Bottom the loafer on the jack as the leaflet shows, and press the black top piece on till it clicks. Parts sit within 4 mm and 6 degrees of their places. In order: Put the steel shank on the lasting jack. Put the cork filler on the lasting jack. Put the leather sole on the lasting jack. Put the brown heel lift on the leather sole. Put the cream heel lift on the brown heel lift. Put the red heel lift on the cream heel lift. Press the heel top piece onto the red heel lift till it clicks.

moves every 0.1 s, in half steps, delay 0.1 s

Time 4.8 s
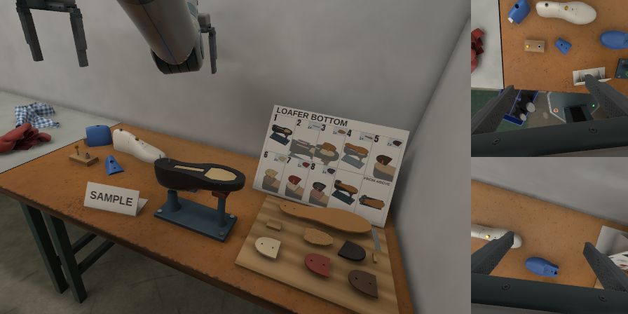C529 R465544479512598517596492475128e467515392 L377538436500600500599500484128e294466416

R568510477503504490500e618486486
R579514470501506490500e622482479
R589516462501508490500e625478476
R598518454499510489500e626472470
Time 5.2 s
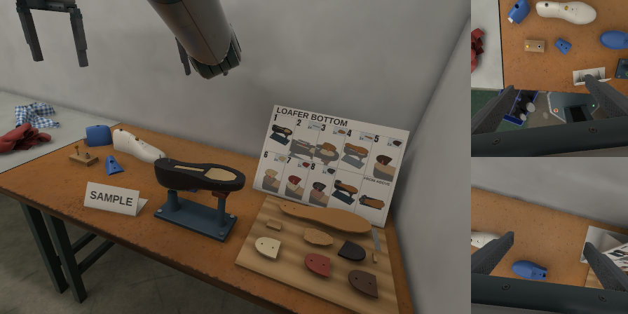C529 R476545476519596518595486472128e486514389 L377538436500600500599500484128e294466416

R605524443496512491500e626468464
R608530430494514490500e626464458
R609538418490514491500e621464450
R609544403486516492500e619460445
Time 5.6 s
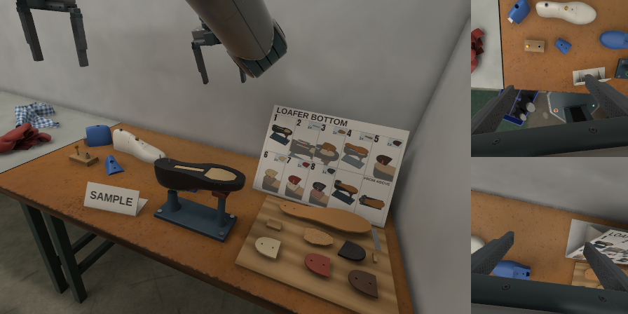C529 R493549467527595516592480466128e507510383 L377538436500600500599500484128e294466416

R609548391483518493500e611460441
R608552378481520495500e606456438
R607554367479522494500e599458434
R603554358476522496500e593456432
